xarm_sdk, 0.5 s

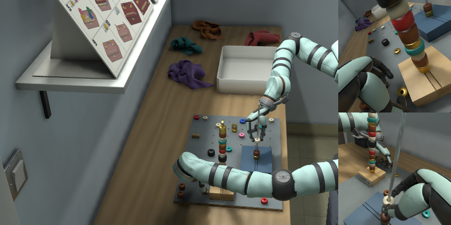R 504 -2 130, -14 56 -82, 97 24 0, 8, tips 13 24 104, 13 52 106, 6 37 56. L 667 169 38, -25 -4 -97, -15 99 0, 25, tips 13 -13 91, 13 -65 92, 5 -37 63. Base. Camera 516 1463 1176, 17 -83 -54, -98 -16 -5
right.set_servo_cartesian([503.5, -1.9, 129.7, -179.9, -35.2, 103.8])
right.set_gripper_position(81)
right.move_thumb(12.9, 24.2, 104.5)
right.move_index(13.2, 52.4, 105.6)
right.move_middle(5.6, 36.7, 55.7)
left.set_servo_cartesian([667.0, 168.9, 38.2, 179.9, -14.8, -171.4])
left.set_gripper_position(262)
left.move_thumb(13.3, -13.4, 90.5)
left.move_index(13.3, -64.9, 91.7)
left.move_middle(5.4, -36.8, 62.9)
base.move(0.0, 0.0, 0.0)

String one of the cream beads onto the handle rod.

right.set_servo_cartesian([504.1, -2.2, 91.4, -180.0, -35.2, 103.7])
right.set_gripper_position(0)
right.move_thumb(13.2, 29.6, 103.3)
right.move_index(13.9, 46.5, 103.8)
right.move_middle(5.6, 37.2, 55.3)
left.set_servo_cartesian([667.0, 168.9, 38.1, 179.9, -14.8, -171.4])
left.set_gripper_position(265)
left.move_thumb(13.3, -13.6, 90.5)
left.move_index(13.3, -65.1, 91.7)
left.move_middle(5.5, -36.9, 62.6)
